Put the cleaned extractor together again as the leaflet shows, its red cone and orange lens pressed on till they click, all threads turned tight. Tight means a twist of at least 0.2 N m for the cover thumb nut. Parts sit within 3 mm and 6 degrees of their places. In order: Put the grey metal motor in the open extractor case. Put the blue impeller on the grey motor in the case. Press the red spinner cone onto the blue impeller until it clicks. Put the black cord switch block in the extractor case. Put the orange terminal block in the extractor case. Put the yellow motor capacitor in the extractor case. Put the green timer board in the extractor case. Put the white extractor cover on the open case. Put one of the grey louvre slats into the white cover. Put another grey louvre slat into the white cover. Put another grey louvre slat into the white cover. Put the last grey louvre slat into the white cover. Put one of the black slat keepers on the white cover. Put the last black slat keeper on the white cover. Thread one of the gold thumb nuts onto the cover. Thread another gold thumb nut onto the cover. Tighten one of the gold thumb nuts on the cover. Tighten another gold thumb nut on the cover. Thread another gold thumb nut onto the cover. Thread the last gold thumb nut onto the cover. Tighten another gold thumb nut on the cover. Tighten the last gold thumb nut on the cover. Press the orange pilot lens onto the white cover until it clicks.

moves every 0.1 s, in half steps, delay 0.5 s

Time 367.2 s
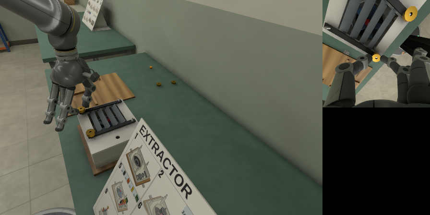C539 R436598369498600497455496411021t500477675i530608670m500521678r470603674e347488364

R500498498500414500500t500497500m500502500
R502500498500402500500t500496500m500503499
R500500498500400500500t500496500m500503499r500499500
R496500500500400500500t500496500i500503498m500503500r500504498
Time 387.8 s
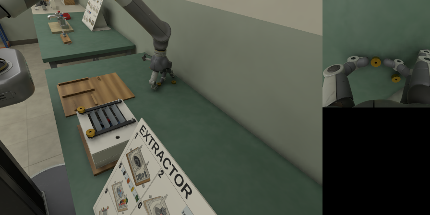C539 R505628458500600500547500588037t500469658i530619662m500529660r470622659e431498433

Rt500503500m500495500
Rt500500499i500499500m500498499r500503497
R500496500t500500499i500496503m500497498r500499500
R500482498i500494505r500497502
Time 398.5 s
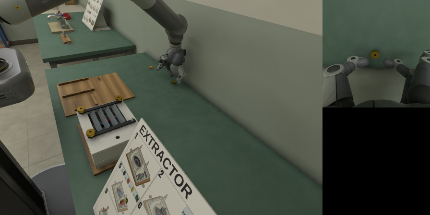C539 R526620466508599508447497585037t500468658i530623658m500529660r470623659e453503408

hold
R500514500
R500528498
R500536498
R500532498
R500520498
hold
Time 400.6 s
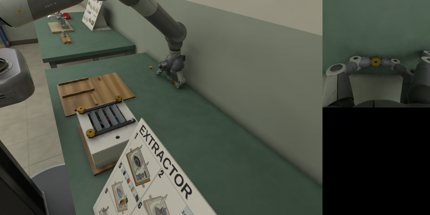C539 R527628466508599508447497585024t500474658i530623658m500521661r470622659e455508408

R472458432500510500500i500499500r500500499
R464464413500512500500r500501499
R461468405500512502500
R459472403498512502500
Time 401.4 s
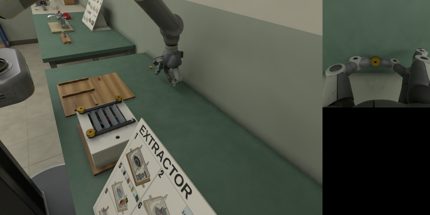C539 R520617451509599508454497589022t500474658i530610669m500520660r470610669e450491400

R459474405500514502500
R459474405498514502500
R459472403498512502500
R461472403500512502500
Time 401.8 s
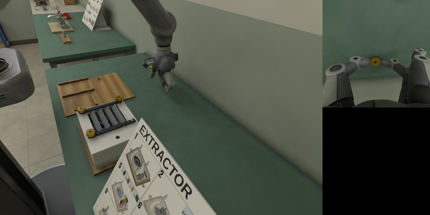C539 R511611429509599507463497593022t500474658i530608670m500520660r470610669e444476389

R461474403500514502500
R461474403498514502500
R459474405498512502500
R459472405500512500500
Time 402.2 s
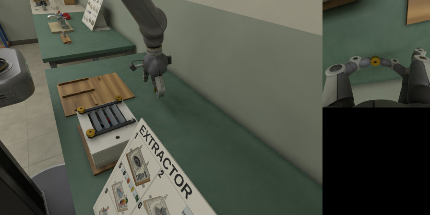C539 R502605408510599506473497596022t500474658i530608670m500520660r470610669e435465378

R459474403500514500500
R461480405500514502500
R466490415498512502500
R480510449
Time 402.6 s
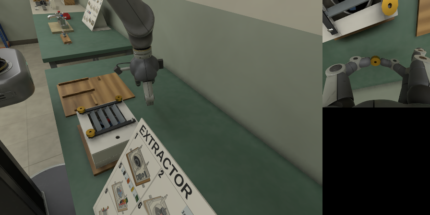C539 R493599386510599504482497598022t500474658i530608670m500520660r470610669e424457368

R492528481
R498528498500502502500
R500516502
R500506500
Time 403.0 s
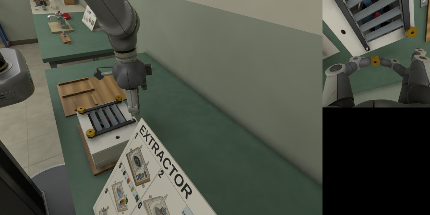C539 R484594365511599504492497600022t500474658i530608670m500520660r470610669e413451360

hold
R500502500
hold
hold
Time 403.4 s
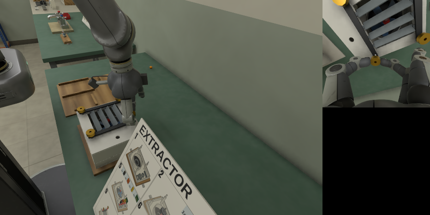C539 R482599361510599503495497600022t500474658i530608670m500520660r470610669e414452358

hold
hold
hold
hold
R504502500498500502500
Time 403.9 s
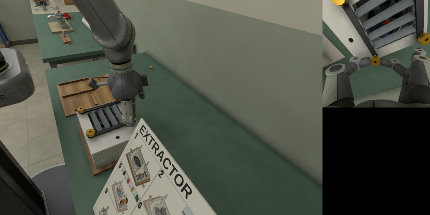C539 R482599360510599503495497600022t500474658i530608670m500520660r470610669e415452358

R506504503498500504500
R504504502498500504500
R500504500
R500506500
R500508500
R500508500
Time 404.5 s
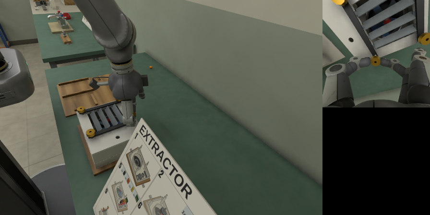C539 R483600361509600502495498600022t500474658i530608670m500520660r470610669e416452358

R500508500
R500506500500508500500
R502502500500520500500
R502500500500552500500
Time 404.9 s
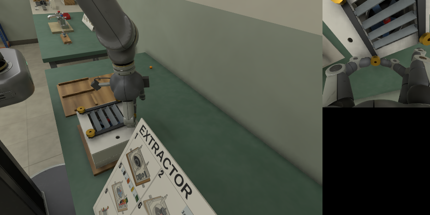C539 R483601361508600502495499600022t500474658i530608670m500520660r470610669e418453359

R502500498500586500500
R502502498500600500500
R502502498500602500500
R502500498500602500500e508506551
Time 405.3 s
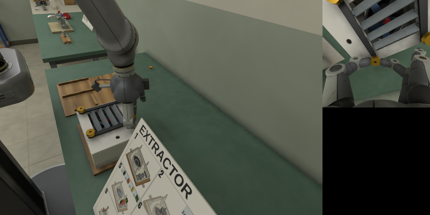C539 R483603361508600501499499600022t500474658i530608670m500519660r470610669e419454359

R500500498500604500500
R500500498500606500500
R500500498500606500500
R500500498500606500500
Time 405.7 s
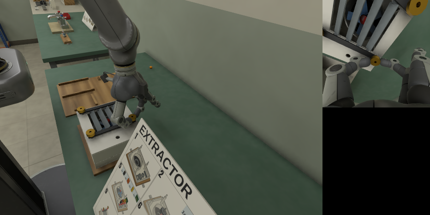C539 R483603360508600497551498586022t500474658i530608670m500519660r470610669e420454366

R500500498500606500500t500503499i500505496m500497500
R500502498500606502500
R498500500500606500500
R498500500500606500500
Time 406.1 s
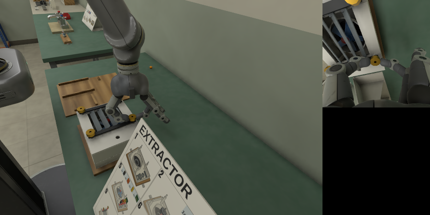C539 R483602360504600493597498523022t500474658i530608670m500519660r470610669e421455376

R498502500502606500500
R498502500502604500500
R498500500500606500500
R500500502500606500500
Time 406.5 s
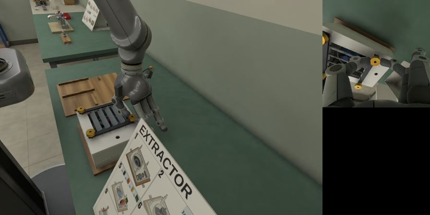C539 R482602359496600493577498436022t500474658i530608670m500519660r470610669e424458384

R500502502500602500500
R500500500500568500500
R500500500500526500500
hold
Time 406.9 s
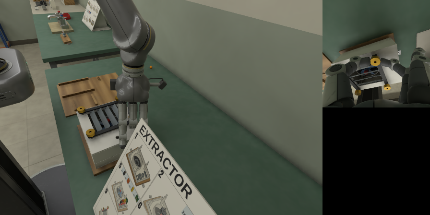C539 R482602359493600498507499400022t500474658i530608670m500519661r470610669e426461391

hold
Rt500502499i500504497m500498499r500502498
R500498500t500501500i500501499m500499500r500501500
Rt500499500i500501500m500501500
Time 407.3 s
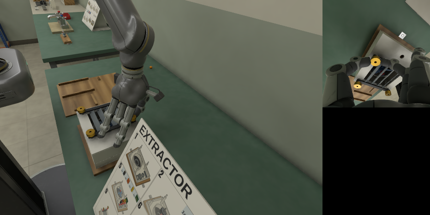C539 R482602360493600503448499415022t500474658i530608670m500520661r470610669e427465398

R500494500t500497500m500503500
R500480500t500496500m500504500r500501500
R500464500t500494499i500504497m500508499r500502499
R498458500t500497500i500510493m500506499r500508494
R500460502t500499500i500513490m500504499
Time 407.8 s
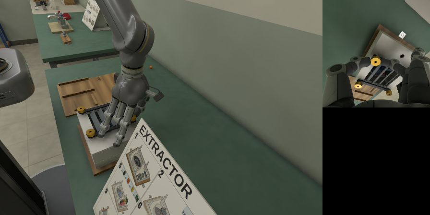C539 R482602360493600503448499415023t500474658i530606672m500520661r470609670e427465398

R500476500t500501500i500511491r500510492
Ri500506495r500509492
Ri500505496r500505496
Rm500499500r500505496
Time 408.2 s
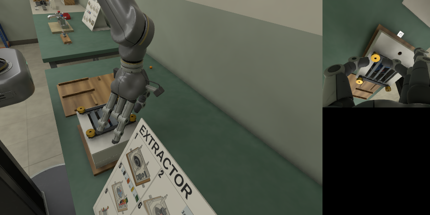C539 R482598360494600503447499415030t500471658i530608670m500524661r470611668e424463397

Rt500500501i500504497m500500501r500505496
Rt500493508m500507507
Rt500475519i500502498m500526517
Rt500452519m500548518r500501499
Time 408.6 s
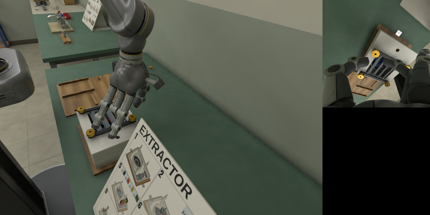C539 R482592360494600503448499415035t500470657i530618663m500528660r470620661e421460397

Rt500449512i500503497m500553510
Ri500504496
Rm500519498
Rt500489497
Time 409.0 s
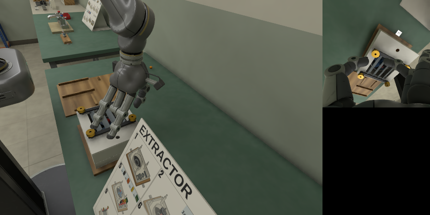C539 R482593360493600503448499415042t500467662i530622660m500532664r470624657e421460397

Rt500494498
R500498500500496500500t500500498i500503497m500495500
R500486500500480500500t500510499m500488500
R500476500500458500500m500489500
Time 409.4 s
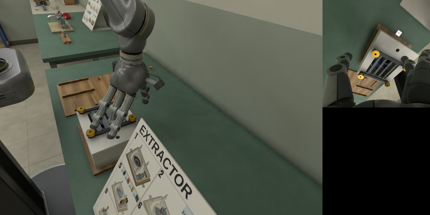C539 R482593360493600503448499415143t500418679i530622660m500584679r470625657e421460397

R500482502500428500500t500510499m500490499
R500494502498400500500t500508500m500489500
R502500500498390498500t500508500m500489500
R500502502500388498500t500507500m500488500
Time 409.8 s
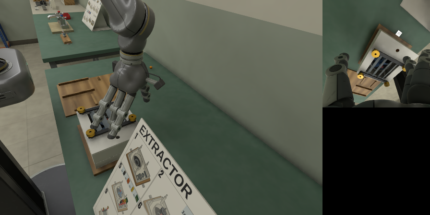C539 R482592360493600503449499414152t500409676i530622660m500590678r470625657e421460396

R498502500500388498500t500506500m500489500
R500502500500390498500t500506500m500489500
R500502500500392498500t500507500m500488500
R500502500500394498500t500508500m500488500
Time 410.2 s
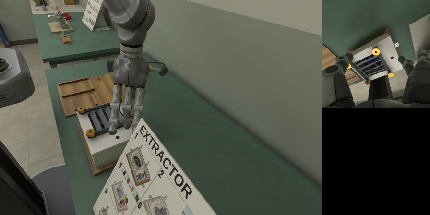C539 R482589360494600497510498401127t500423676i530621660m500573678r470625657e417456391

R498500500502398500500t500509500m500488500
R500500500502402500500t500509500m500488500
R502502498502404498500t500509500m500488500
R500502500502406500500t500509500m500488500
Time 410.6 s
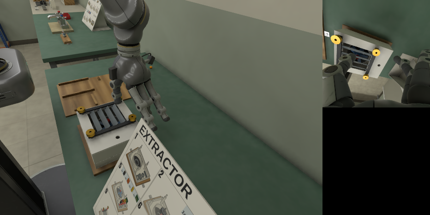C539 R482590360498600495575498434109t500429676i530621660m500561678r470625657e414453384

R498502500502408500500t500510500m500488500
R500502498502408500500t500509500m500488500
R500500498502406500500t500511500m500494500
R502500500502406500500t500511500m500494500
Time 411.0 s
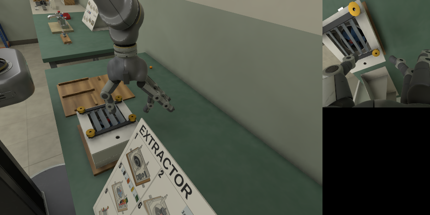C539 R482590360504600497598497518083t500439676i530621660m500545678r470625657e412450376

R502502500500404502500t500512500m500497500
R500502500500402502500t500512500
R502502500502400502500t500513500
R502502498502398502500t500504499i500503497m500494499r500499501
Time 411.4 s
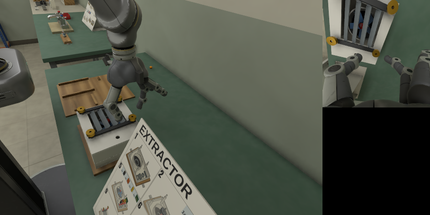C539 R482590360505600500569497572062t500448676i530621660m500533678r470625657e411450370

R502502498500396502500t500503499i500504496m500500499r500499500
R502502500500402502500t500504499m500497499
R502502502500418500500i500503497m500503500r500501499
R500504500500438500500t500504500
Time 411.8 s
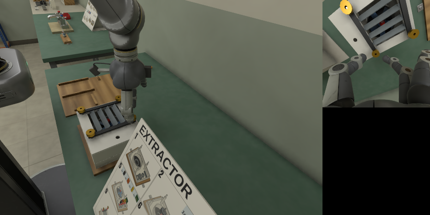C539 R482591360502600503502497600045t500460676i530621660m500528678r470625657e413450365

R498506500500462500500
R500506500500482500500i500503497
R500504500i500503497
R500502500500498500500i500506494
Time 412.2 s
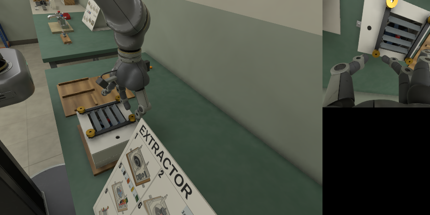C539 R483591360497600503431496572036t500466676i530620661m500526677r470623658e415452360

Ri500507494
hold
Ri500503497
Ri500503497
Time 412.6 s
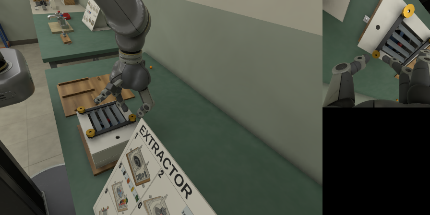C539 R483592360496600502411496545034t500470676i530618663m500527678r470625656e416452359

hold
Ri500505496
R500504500
R500512500
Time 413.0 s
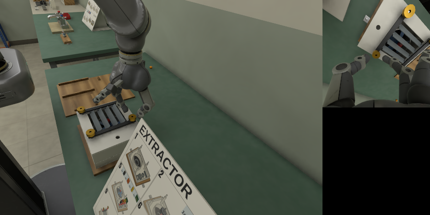C539 R483592360496600502411496545034t500470676i530622660m500528678r470625656e416452359

R500520502i500501499e515506508
R498524502498502500500e517508508
R498520500e514508502
R498510498
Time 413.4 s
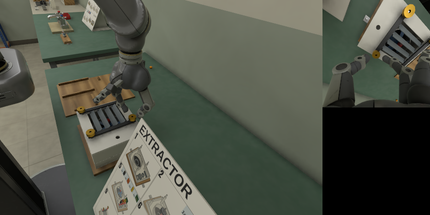C539 R483592360497600502411496545034t500470676i530623659m500528678r470625656e416452359

R500502498500500500500
hold
hold
Rt500505500m500496500
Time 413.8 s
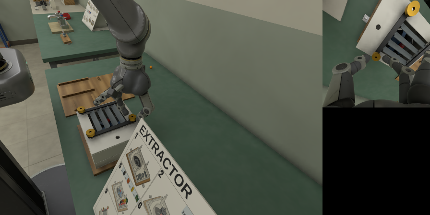C539 R482597360496600502411496545034t500470676i530625657m500528678r470625656e419454359

hold
hold
Rt500505500m500496500
Rt500504500m500496500
Rt500501500
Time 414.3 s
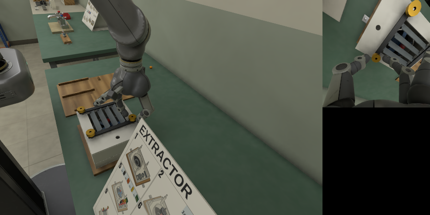C539 R482598360496600502411496545034t500470676i530625657m500528678r470625656e420454359

Rt500501500m500498500r500499501
Rt500506498i500497503m500491497r500495504
Rt500512496i500493506m500484494r500493506
Rt500514495i500493506m500481492r500493506
R500500500500514500500t500514495i500492506m500480492r500492506
R500500500500554500500i500492506m500481493r500492506
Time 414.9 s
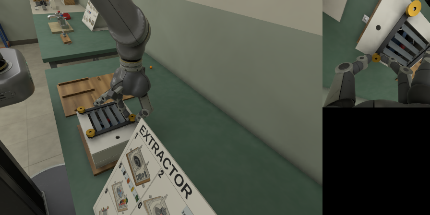C539 R482598360496600502411496545024t500475676i530625657m500522678r470625657e420454359

R500498500500590500500i500492506r500492506
R500498500500606500500i500492505r500492505
R500500500500608500500i500492505r500492505
R500500502500608500500i500493505r500492505
R500498502500606500500i500492505r500492505
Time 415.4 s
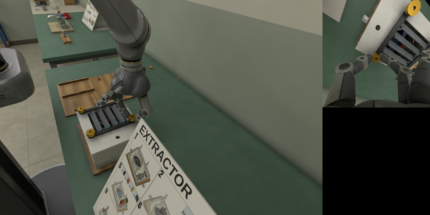C539 R482598360496600502413496549020t500477675i530618663m500521677r470617663e420454360

R500498502500606500500i500495503r500492504
R500500502500606500500t500512496i500501499r500495502
R500500502500606500500i500501499r500497501
R500498502500606500500i500499500m500482493r500496501
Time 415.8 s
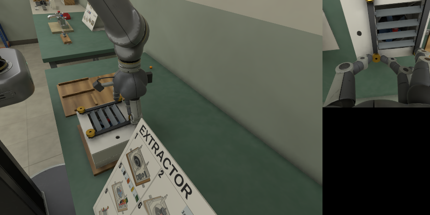C539 R482598360498600504470496595020t500477675i530607670m500521677r470607670e419454364

R500498502498606500500e495502542
R500500500498606500500i500497502m500483494
R500500502500606500500i500496502
R500498500500608500500
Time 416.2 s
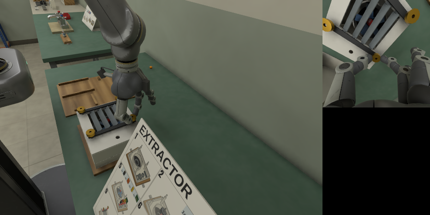C539 R482598360502600504550496587020t500477675i530602674m500521677r470598675e418453369

R500498500500608500500i500499500
R500500502498606500500t500512496i500499500m500483494e504512555
R500500500498606500500i500499500
R500500500500606500500t500511496i500497501m500484494
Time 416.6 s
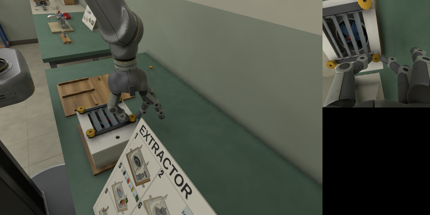C539 R482598360504600501597496523020t500477676i530601674m500521677r470594676e418454377

R500498500500606500500
R500498500498606500500
R500500500498608500500
R500500500500608500500
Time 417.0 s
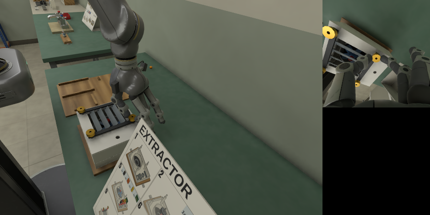C539 R482598360503600498583496444020t500477676i530598675m500521678r470594676e418456387

R500498500500606500500
R500498500500606500500e511546562
R500500500498606500500
R500500500498606500500
